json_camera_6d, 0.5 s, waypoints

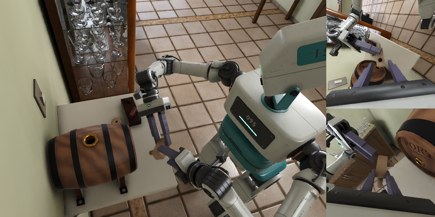R 1 131 918, 27 96 -1, -78 22 58, 35. L 12 164 849, -49 -12 86, 51 76 40, 57. Base. Camera 964, 10 -61 -79
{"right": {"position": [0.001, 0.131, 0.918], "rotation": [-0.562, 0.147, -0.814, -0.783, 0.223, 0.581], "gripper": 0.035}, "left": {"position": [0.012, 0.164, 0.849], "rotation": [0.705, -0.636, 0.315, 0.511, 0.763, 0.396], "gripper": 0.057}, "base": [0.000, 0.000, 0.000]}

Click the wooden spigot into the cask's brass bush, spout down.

{"right": {"position": [0.001, 0.132, 0.916], "rotation": [-0.553, 0.142, -0.821, -0.788, 0.231, 0.571], "gripper": 0.000}, "left": {"position": [-0.012, 0.158, 0.889], "rotation": [0.705, -0.636, 0.315, 0.511, 0.763, 0.397], "gripper": 0.057}, "base": [0.000, 0.000, 0.000]}
